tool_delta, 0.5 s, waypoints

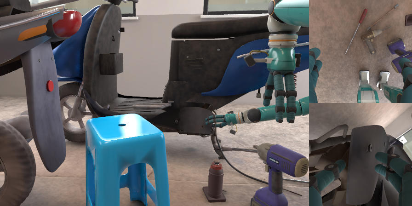R 302 419 1282, -87 31 39, -50 -58 -65, 49, tips 0 -34 146, 12 32 147, -12 32 147. L 298 153 591, 0 100 0, 16 0 99, 126, tips 0 75 145, 12 -74 147, -12 -74 147. Camera 666, 0 23 97, 100 0 0

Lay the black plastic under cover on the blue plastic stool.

R500500500500500500463t500521500i500479500m500479500
